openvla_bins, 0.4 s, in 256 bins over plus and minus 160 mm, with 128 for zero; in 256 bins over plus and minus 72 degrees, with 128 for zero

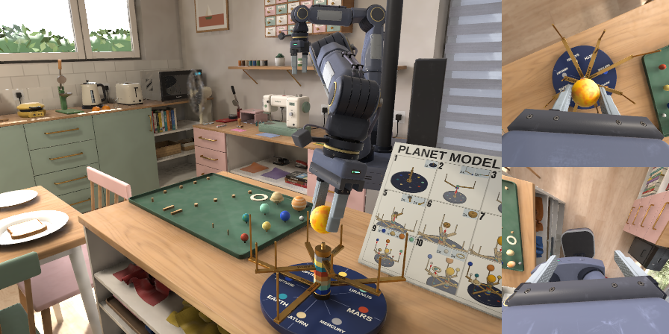R 209 -414 1583, 3 96 29, 46 -27 85, 110. L 136 95 682, -18 96 22, -31 -27 91, 49. Base. Camera 1317, -3 -96 -29

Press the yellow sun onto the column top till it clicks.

128 128 128 128 128 128 255 128 135 131 128 128 128 90 128 128 128
